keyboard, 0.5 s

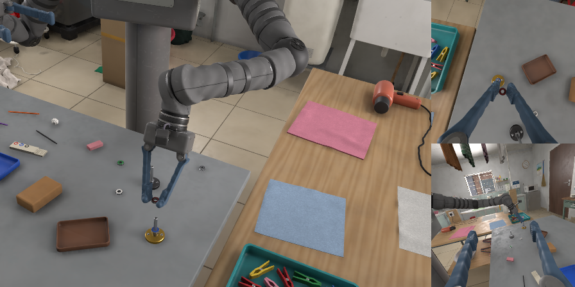R -412 452 1035, 88 7 -47, -47 3 -88, 124. L -53 665 685, -14 90 -41, -94 0 33, 17. Camera 1539, 7 59 80, 99 -12 0

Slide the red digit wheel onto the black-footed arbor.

L> a16 f1 w94 x17
